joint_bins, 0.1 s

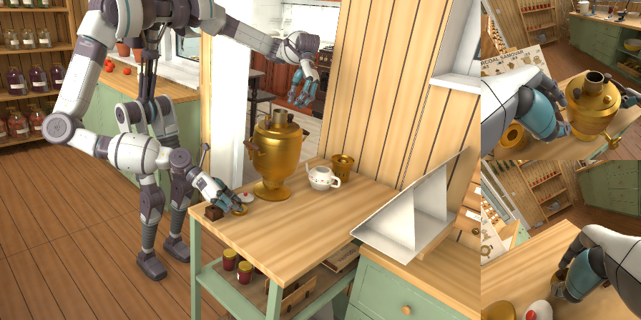R joints 19 35 -36 102 -18 -36 125, 672 -158 32, 54 62 -57, 76 -66 0, 17, tips 22 32 153, 23 83 155, 9 55 93. L joints 56 58 -41 114 76 -61 32, 637 187 333, -15 -41 -90, -94 33 1, 31, tips 21 -32 154, 34 -84 155, 9 -84 155. Torso joints 539. Base. Camera 1365 -955 708, -59 68 -43, 74 67 5

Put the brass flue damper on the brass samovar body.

128 128 128 128 128 128 128 25 127 130 128 128 127 128 128 128 128 128 128 128 128 128 128 128 66 128 128 128 128 128 128 128 128 128 128 128 128 128
